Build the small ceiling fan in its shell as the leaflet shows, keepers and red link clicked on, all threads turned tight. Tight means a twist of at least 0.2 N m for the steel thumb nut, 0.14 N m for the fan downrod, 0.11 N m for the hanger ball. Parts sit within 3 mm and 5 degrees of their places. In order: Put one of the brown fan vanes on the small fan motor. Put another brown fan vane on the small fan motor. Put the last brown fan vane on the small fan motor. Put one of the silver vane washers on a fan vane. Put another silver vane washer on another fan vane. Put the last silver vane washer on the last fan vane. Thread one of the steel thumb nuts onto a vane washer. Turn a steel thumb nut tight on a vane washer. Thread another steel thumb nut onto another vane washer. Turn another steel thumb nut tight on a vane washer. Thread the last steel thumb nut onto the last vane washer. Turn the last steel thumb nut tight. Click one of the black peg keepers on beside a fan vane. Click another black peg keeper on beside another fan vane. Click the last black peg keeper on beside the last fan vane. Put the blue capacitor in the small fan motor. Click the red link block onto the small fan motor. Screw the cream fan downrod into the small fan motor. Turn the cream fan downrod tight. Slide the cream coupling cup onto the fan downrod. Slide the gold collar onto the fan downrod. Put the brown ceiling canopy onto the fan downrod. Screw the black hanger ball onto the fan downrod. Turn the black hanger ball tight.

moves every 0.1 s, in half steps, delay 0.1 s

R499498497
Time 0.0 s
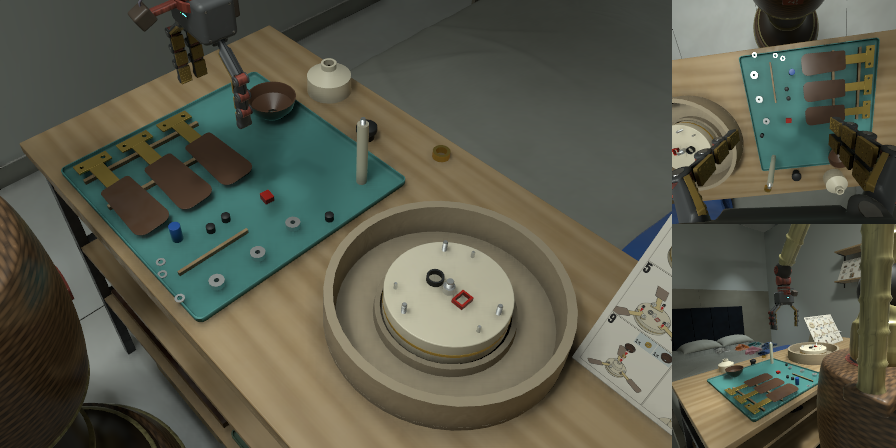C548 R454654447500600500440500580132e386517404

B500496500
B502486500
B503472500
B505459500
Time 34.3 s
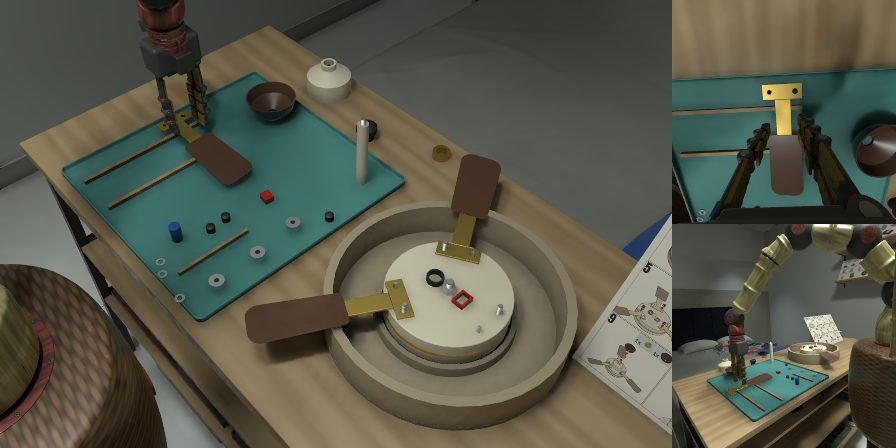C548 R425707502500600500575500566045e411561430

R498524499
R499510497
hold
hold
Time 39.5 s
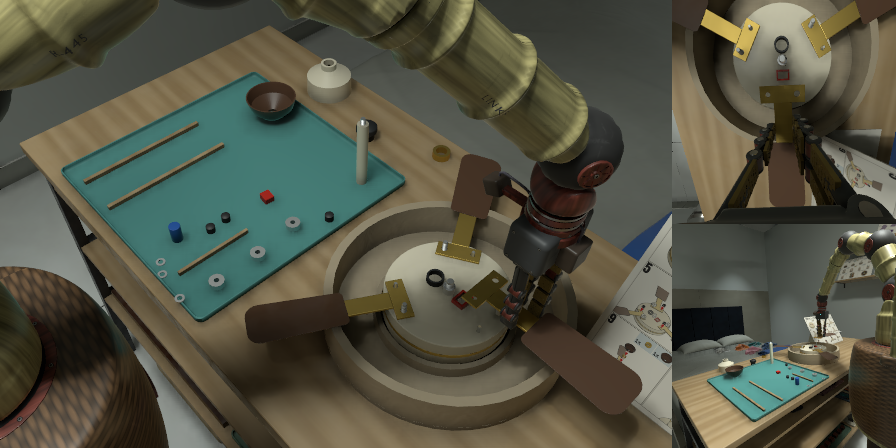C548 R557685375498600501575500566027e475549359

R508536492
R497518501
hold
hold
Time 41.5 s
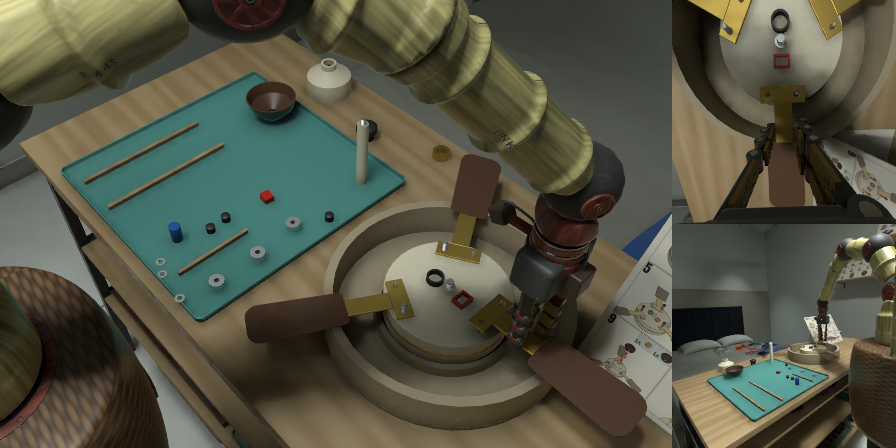C548 R559694373499600500574501567027e480555359

R497512501
R497518501
R497518501
R498514499501500498500
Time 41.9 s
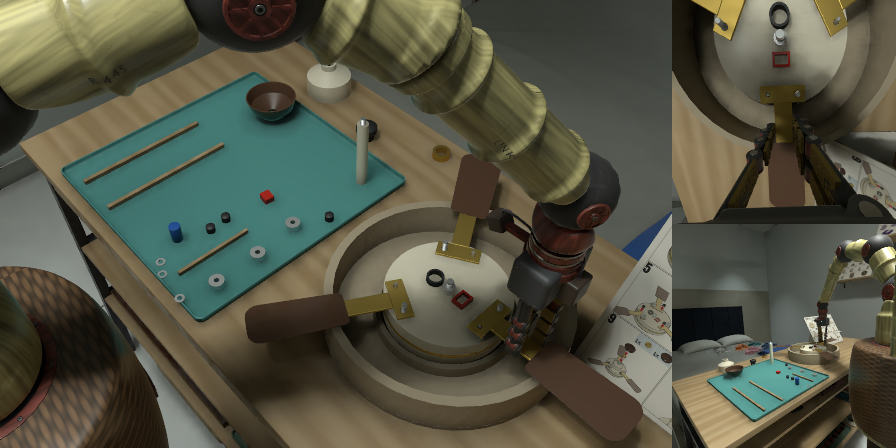C548 R559698373499600500574501567027e481557359

R498506499
hold
hold
R496500500500500500517
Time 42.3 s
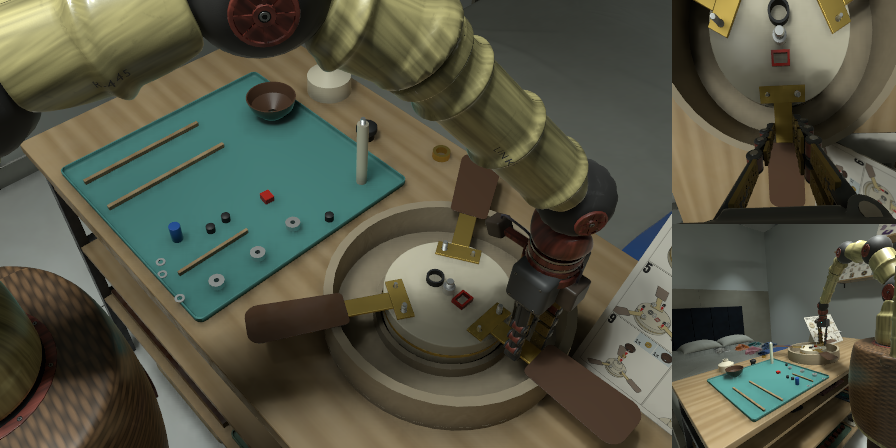C548 R559699373500600500574500567027e482559359

hold
hold
hold
hold
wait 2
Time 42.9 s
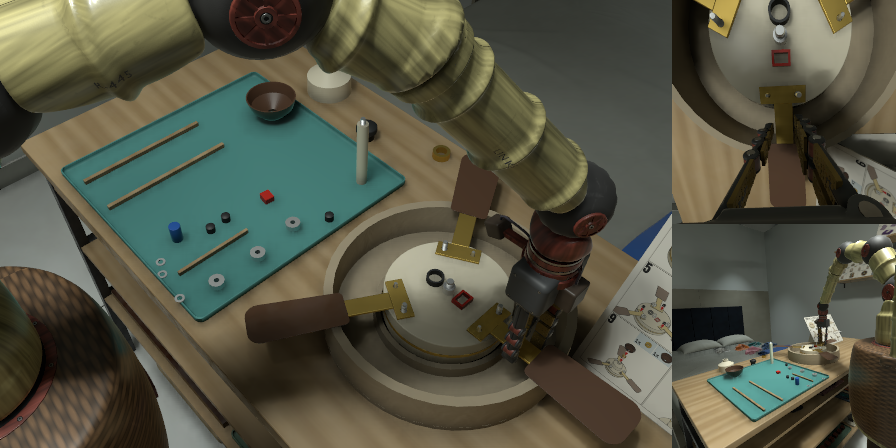C548 R559700373499600500574500567037e482559359

hold
hold
hold
R497472501500500500479
R490446502
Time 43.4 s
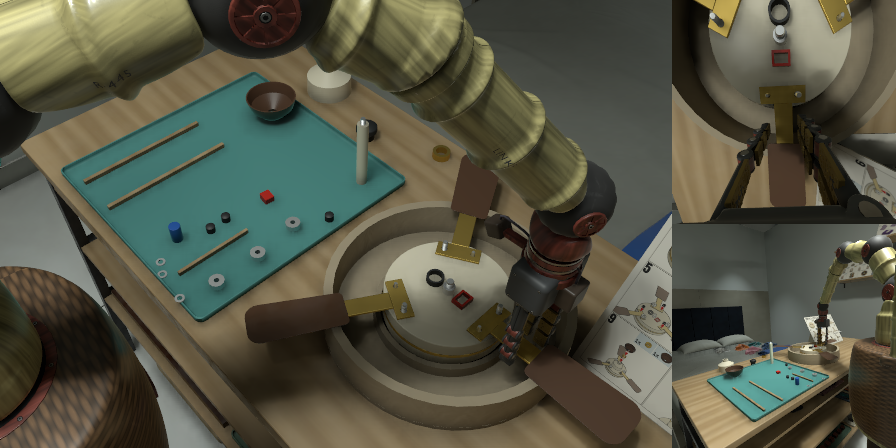C548 R559699373500600500574500567045e482559359

R456432511
R413442519
R383466527
R370492532
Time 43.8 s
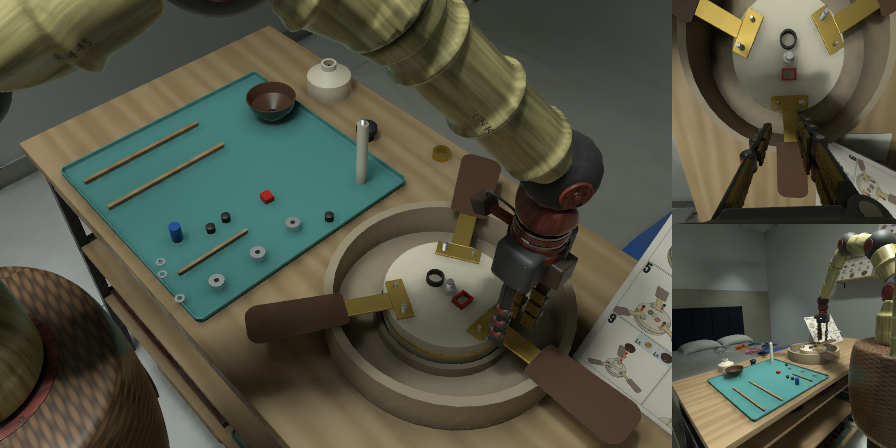C548 R551689375500600500574500567036e473548359

R363508534
R365508533
R364506532
R364506532
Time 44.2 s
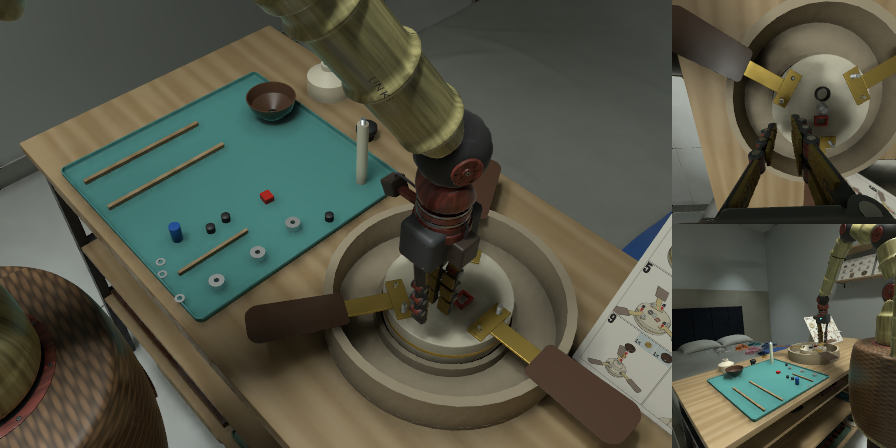C548 R524689382501600500574500567024e459538362

R364506532
R364506532
R363506534
R363506534
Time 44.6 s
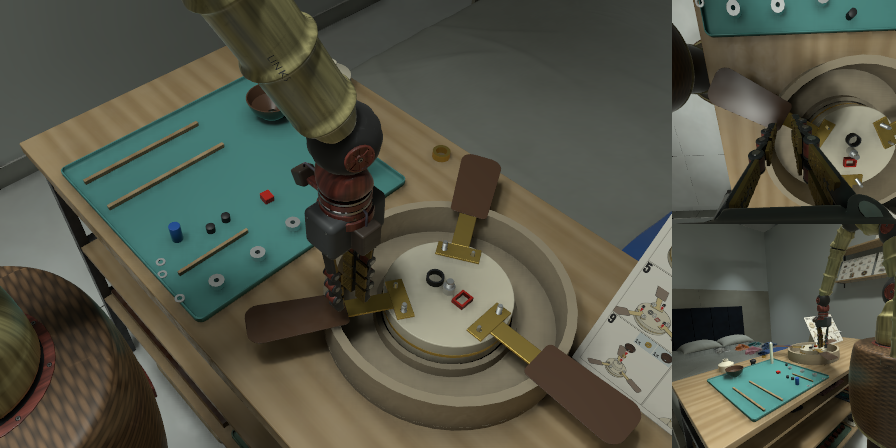C548 R496690389501600500574500567024e445532365

R365506533501502503500
R364506530
R364506532
R364508532
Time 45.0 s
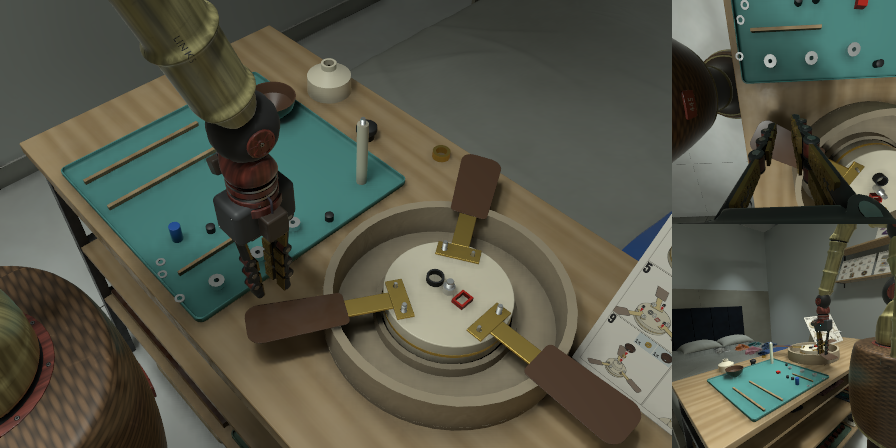C548 R468692396501600500575500566024e431528369

R371516530
R383526527
R414546521
R446562513
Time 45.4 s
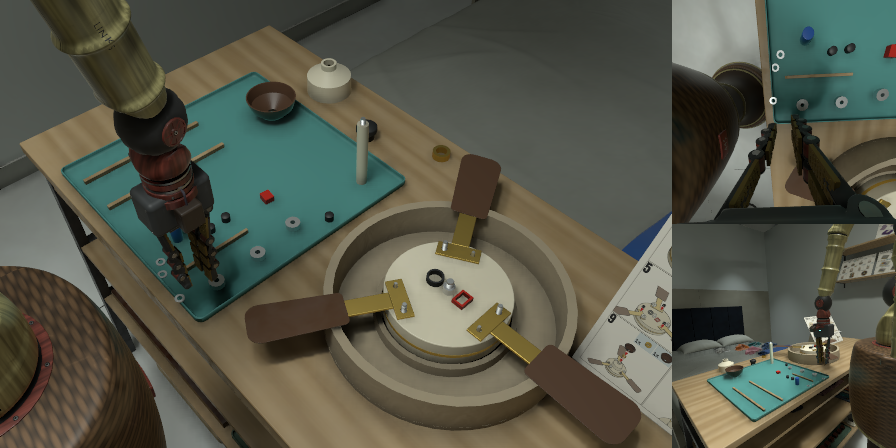C548 R441696402501600499575500566024e420527375

R476560505
R491544500
R500520500
hold
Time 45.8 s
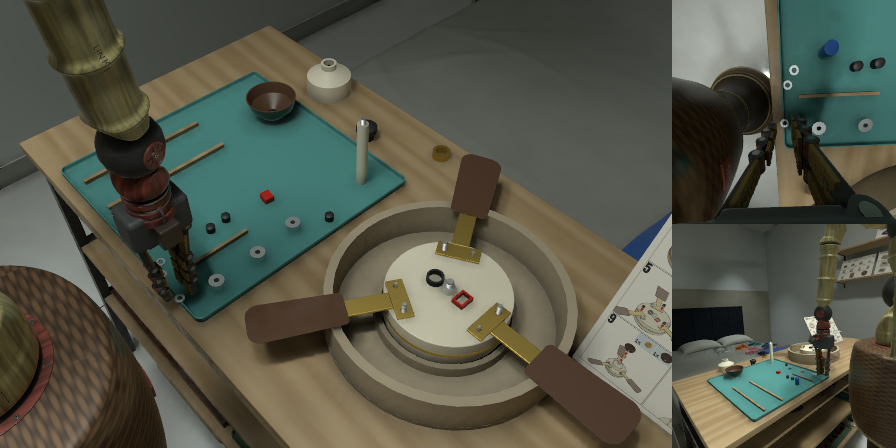C548 R434707404500600499575500566024e422535385

hold
hold
hold
hold
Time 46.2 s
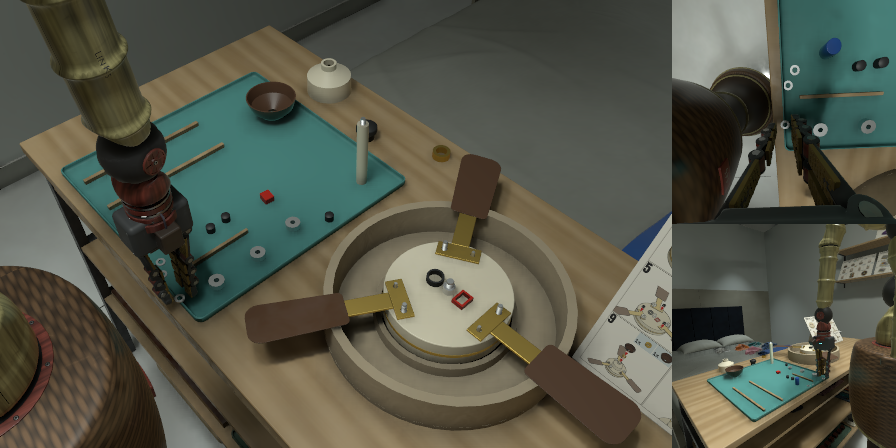C548 R434708404500600500575500566024e423536386

R502498496
hold
R502498496
hold
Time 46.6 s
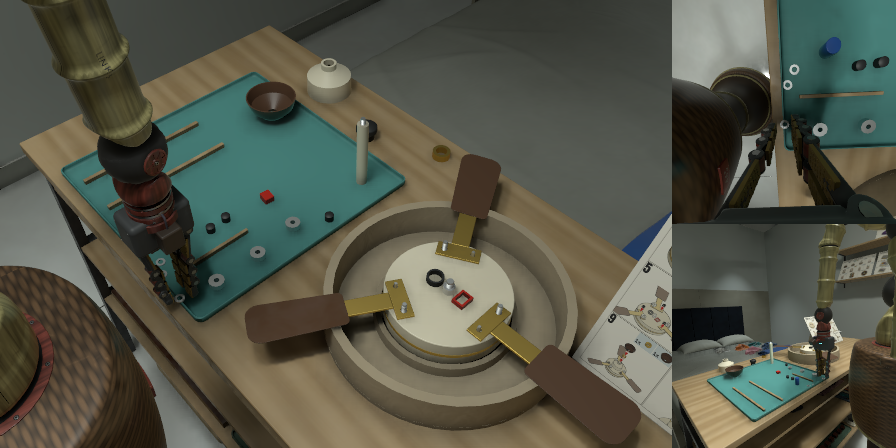C548 R435708404500600500575500566024e423536386

hold
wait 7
Re507496518
Re507496518
R499498497
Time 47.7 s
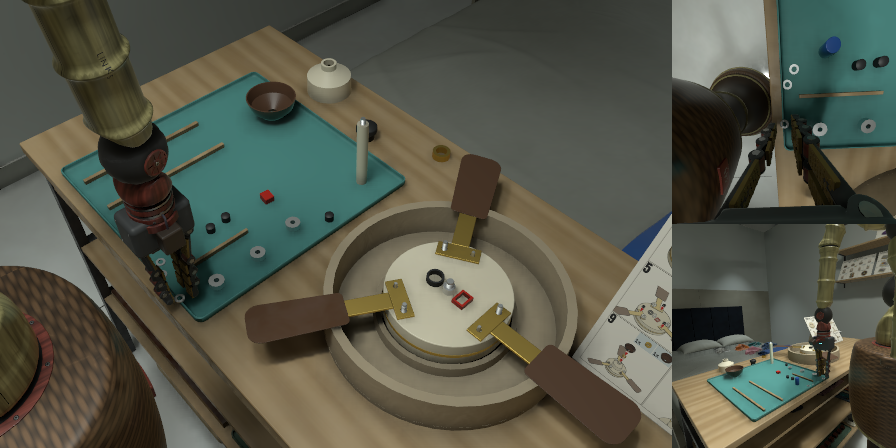C548 R435708404500600500575500566024e424536386

R498498495
R499498497
R501508498
R501518498
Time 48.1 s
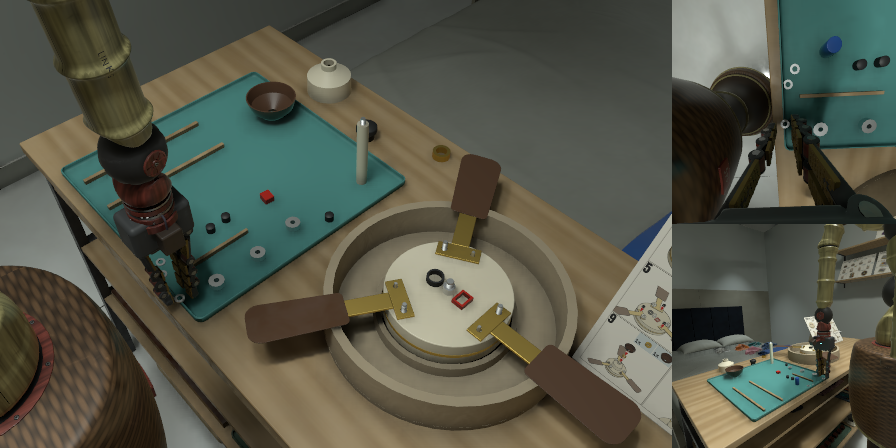C548 R434708403500600500575500566024e424536387

R501520498
R499514497
R499506497
R499500497
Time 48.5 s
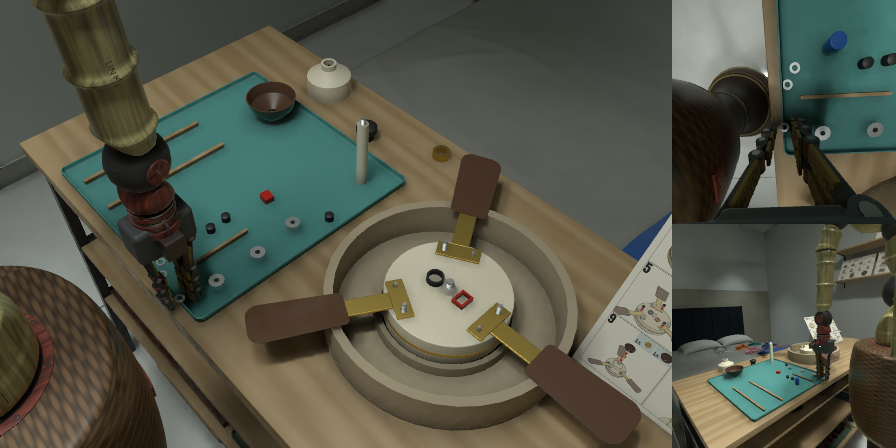C548 R435712404500600500575500566024e426539390

Re492506494
hold
hold
R501498498500500500477
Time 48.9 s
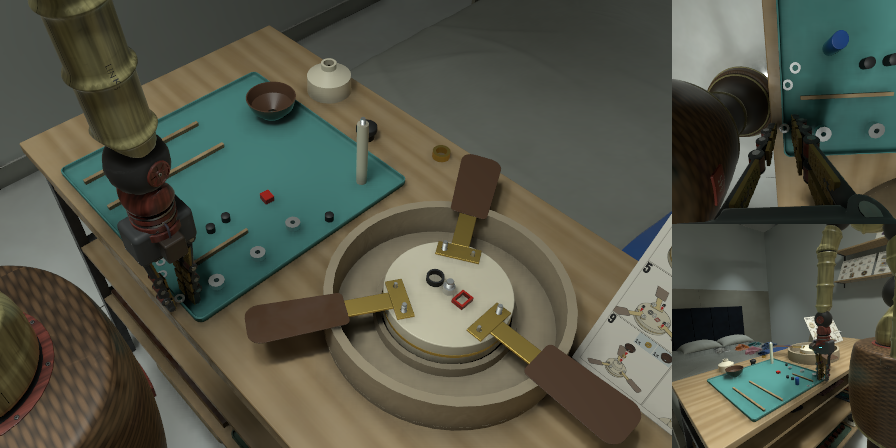C548 R435713404500600500575500566024e425540389

R501498498
hold
hold
hold
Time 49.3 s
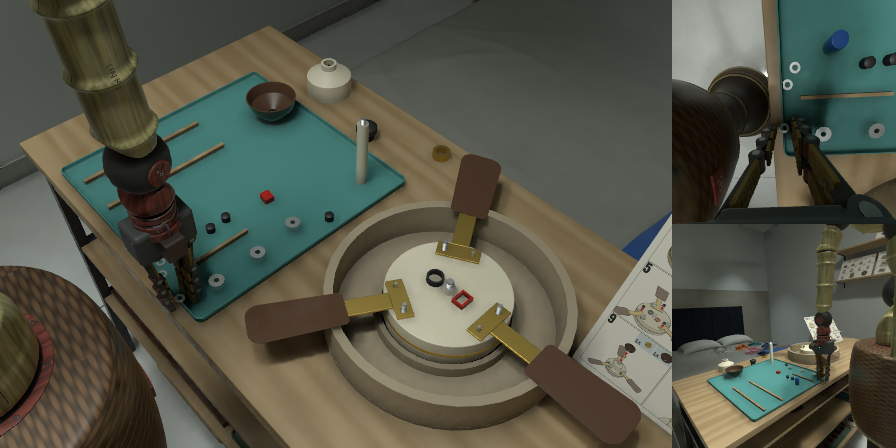C548 R435713404500600500575500566023e425540389

hold
hold
hold
hold
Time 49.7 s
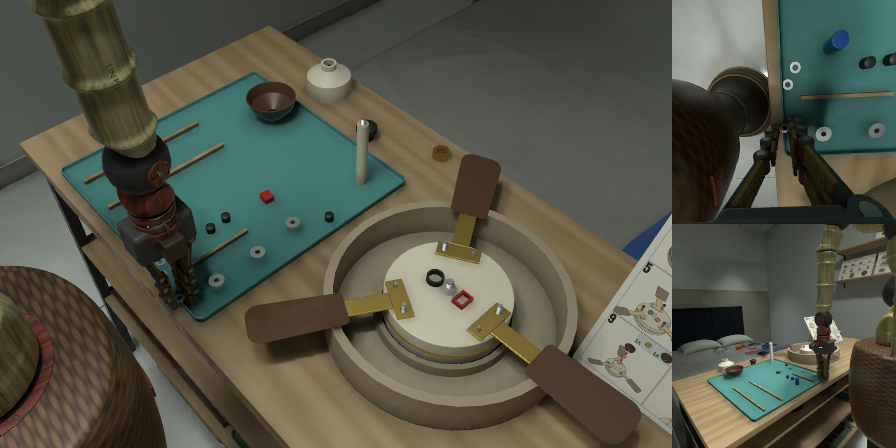C548 R435713404500600500575500566014e425540389

hold
R502472496
R509446495
R537422490
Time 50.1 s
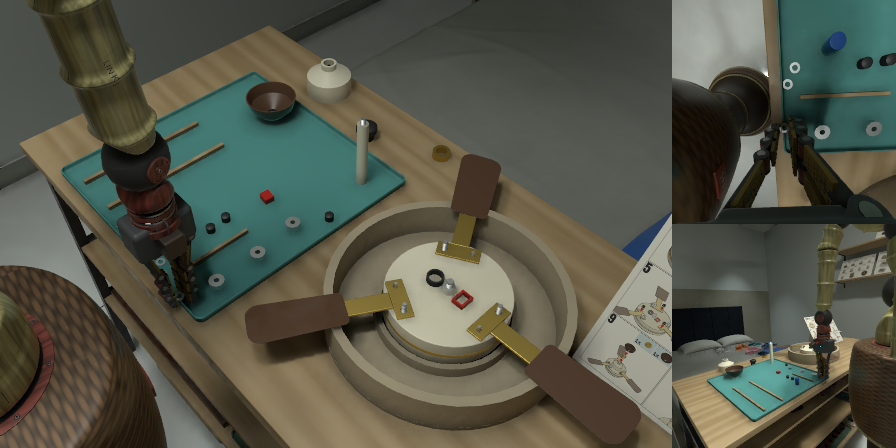C548 R435710404500600500575500566013e424539388

R570416485
R606432479
R627458475
R636472475
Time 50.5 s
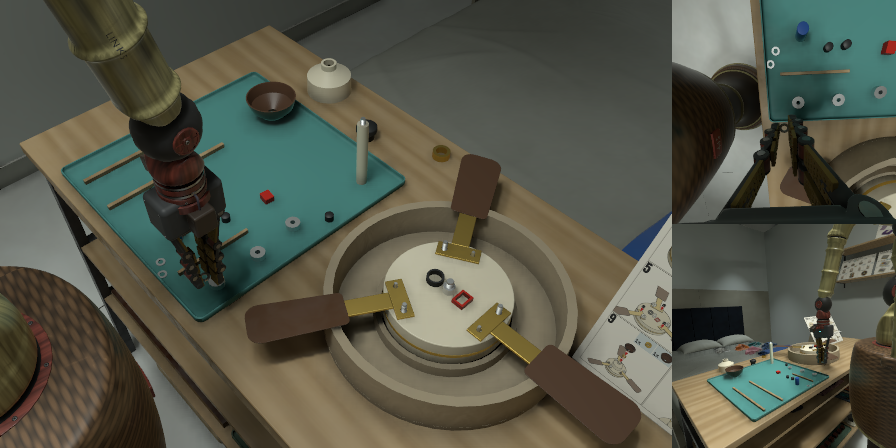C548 R451695401499600501575500566013e424529374

R636474475
R635472472
R634472469
R636472470
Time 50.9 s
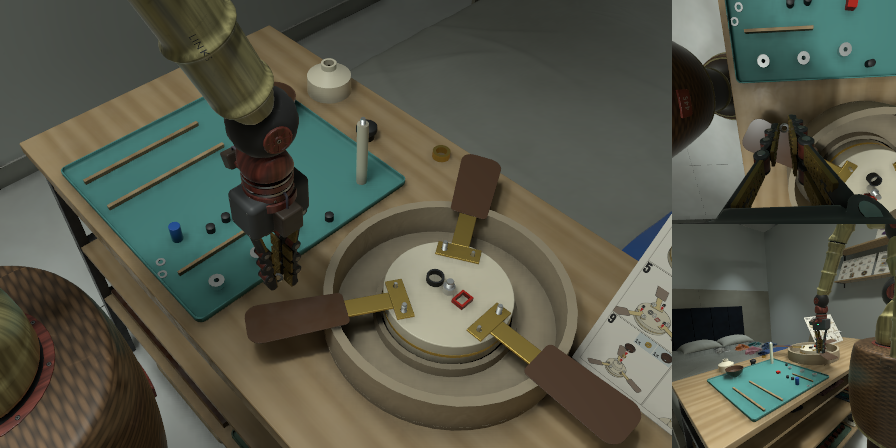C548 R478690396499600501575501566013e435529369

R637474473
R635474472
R629480474
R606504479
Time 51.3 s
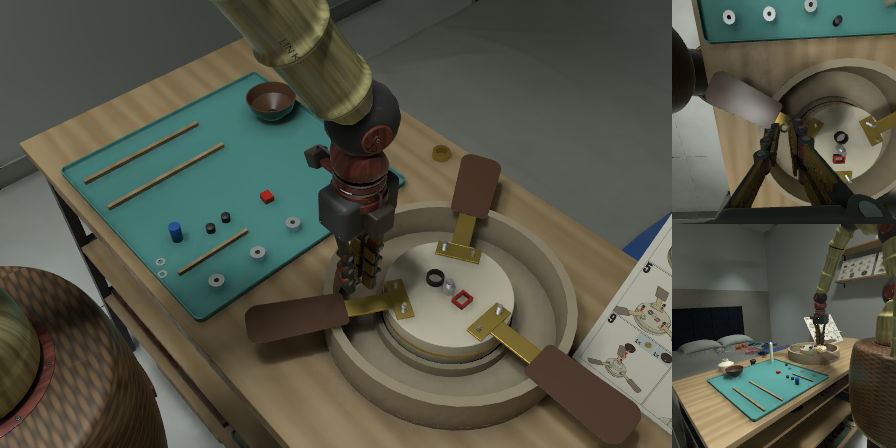C548 R506685390499600500575501566013e447532365

R577530484
R542542490
R515536496
R499520497
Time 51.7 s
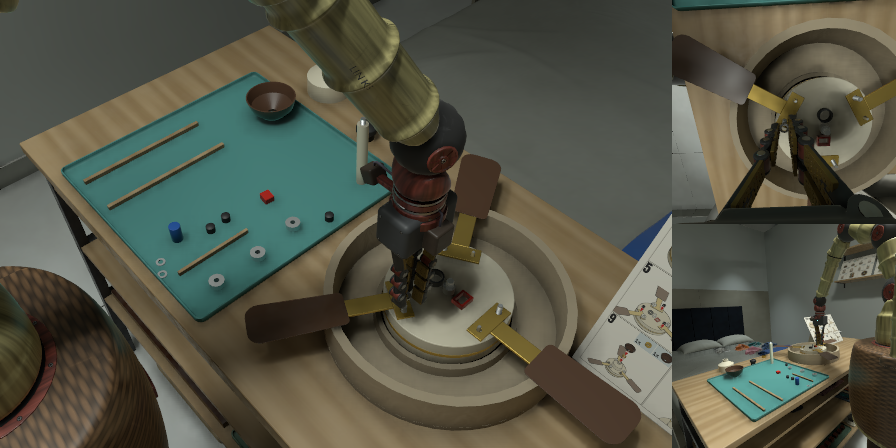C548 R520691388499600500575501566013e458539365

hold
hold
hold
hold
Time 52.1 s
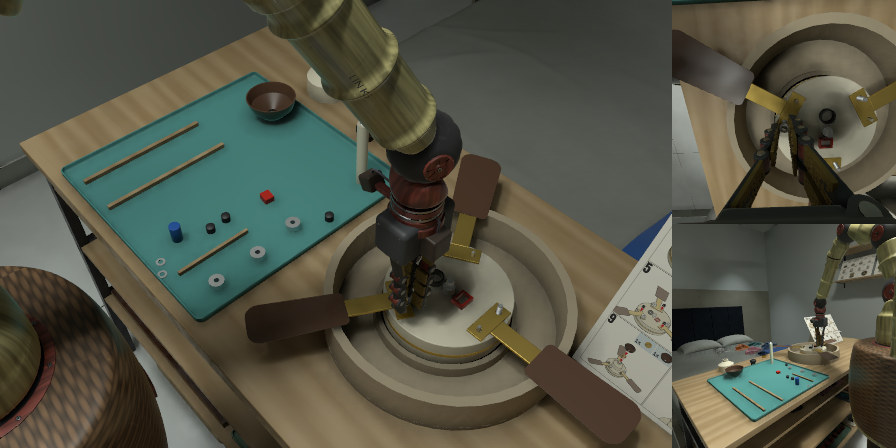C548 R520693388500600500575500566013e459540366

hold
R497496501
R497496503
hold
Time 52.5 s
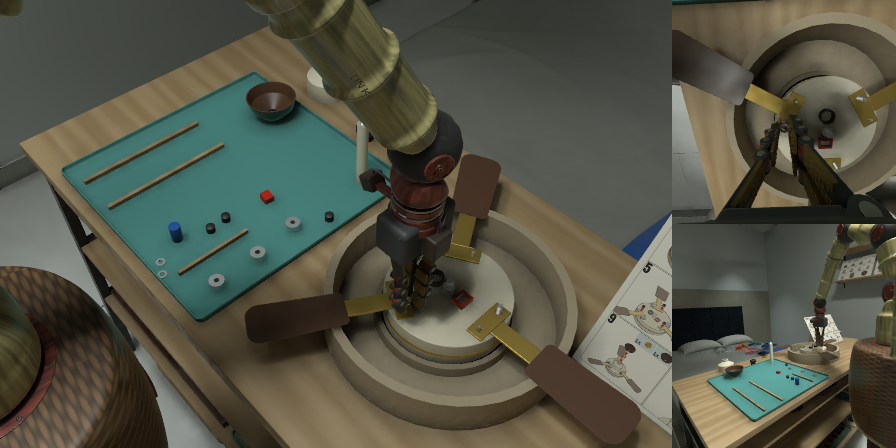C548 R520693388499600500575500566013e459541366

hold
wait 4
R496500498
R497504497
R499506497
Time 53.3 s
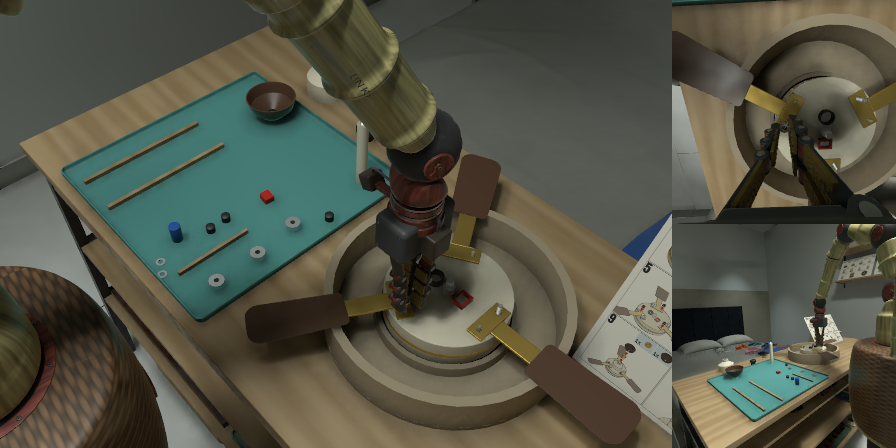C548 R520693388499600500575500566013e459541366

R498506499
R498510499
R498512499
R498510499
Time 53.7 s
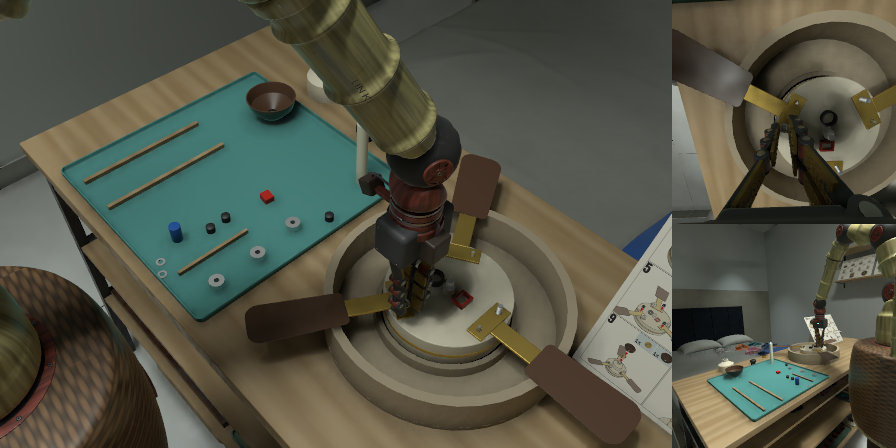C548 R520696388499600500575501566013e461542366

R498508499
hold
hold
hold
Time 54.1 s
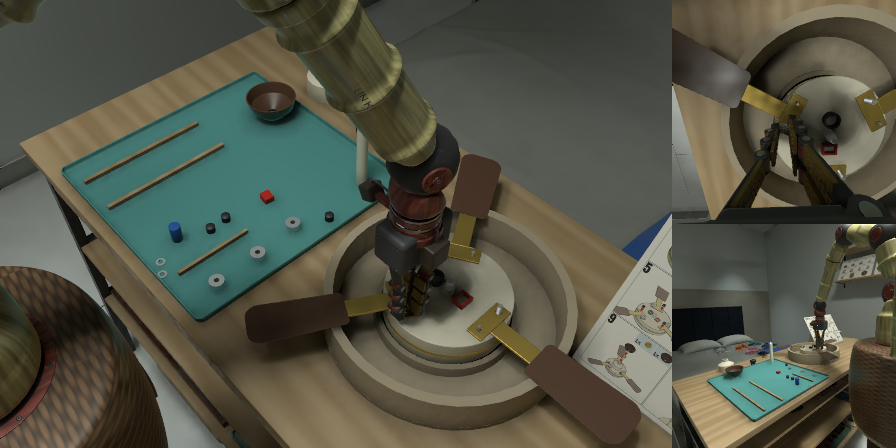C548 R520698388499600500575500566013e462543367

hold
R497496501501500498510
hold
hold
R498498499
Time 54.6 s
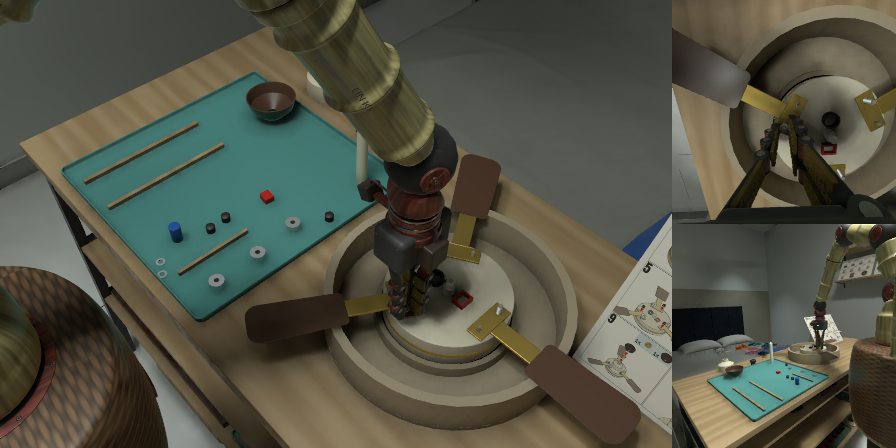C548 R520698388500600500575500566013e461543367

hold
hold
hold
hold
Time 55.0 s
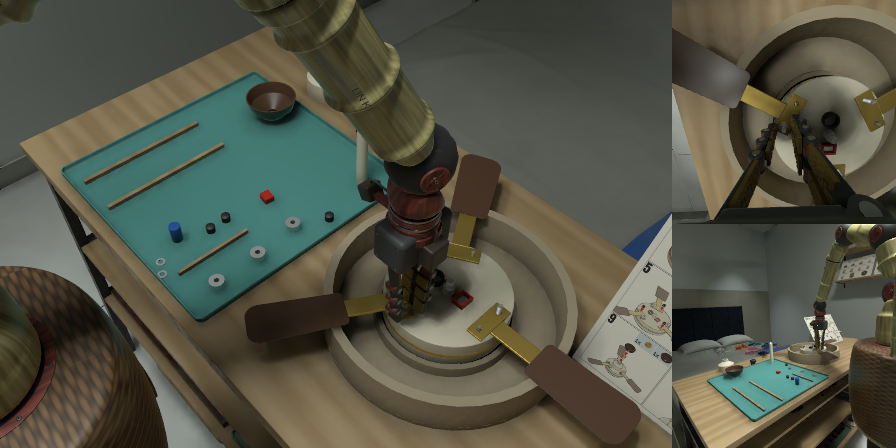C548 R520698388500600500575500566024e461543367

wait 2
R498472499500500500521
R499448506
R512444547
R522462593
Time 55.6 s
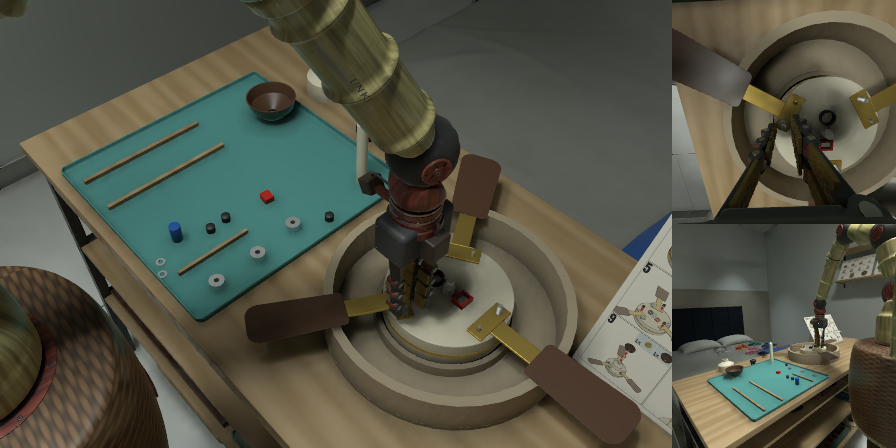C548 R520693388500600500575500566024e459540366

R533484628
R535498638
R534504637
R533502635
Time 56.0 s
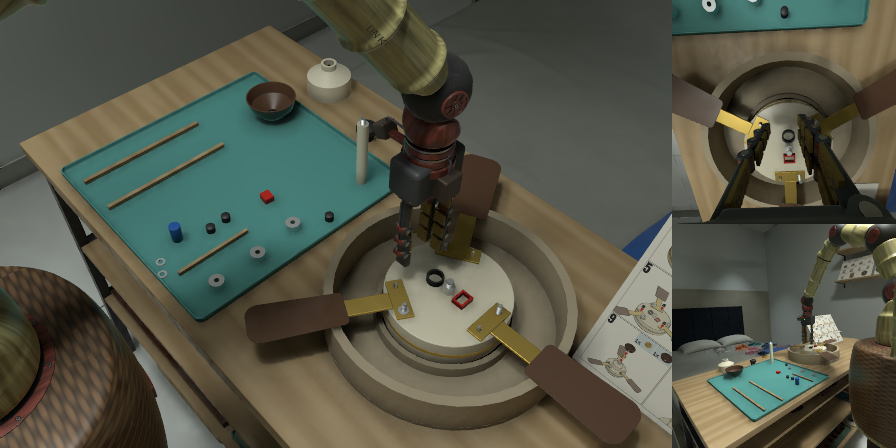C548 R526689411500600499575501566045e461544377

R533504635
R534504635
R536504636
R537504634
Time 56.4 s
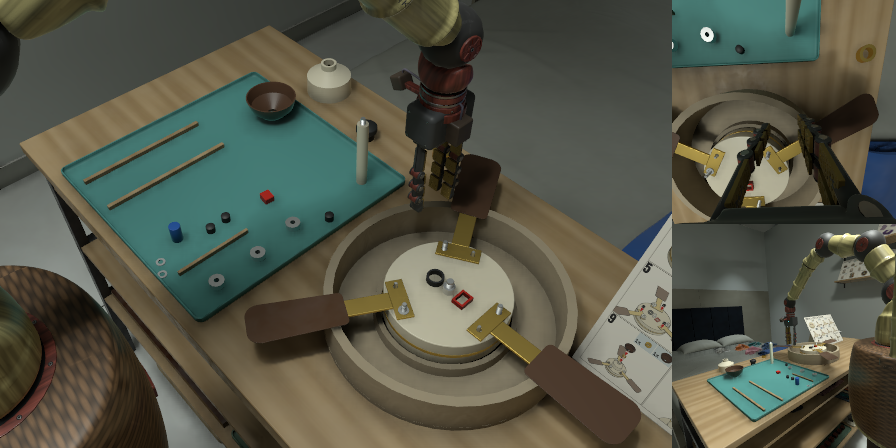C548 R534691439500600499575501566045e466556392

R537504634
R536506632
R531510618
R526514601
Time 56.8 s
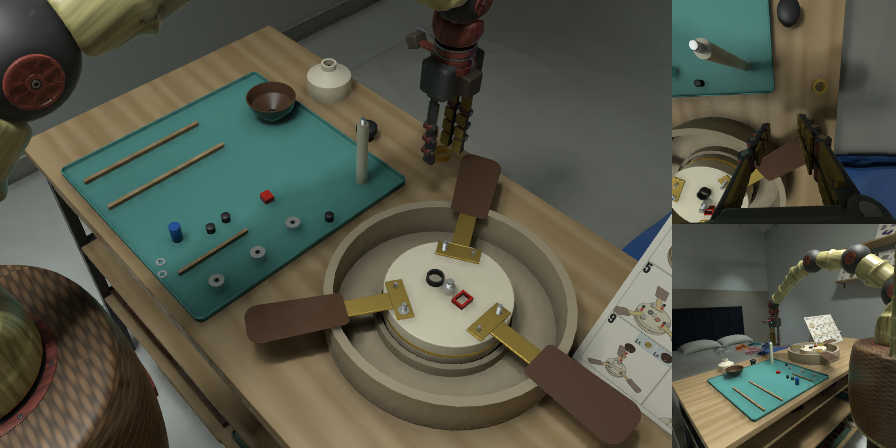C548 R542692468500600499575501566045e470573407

R524526580503500499500
R517550560
R511564535
R505556513
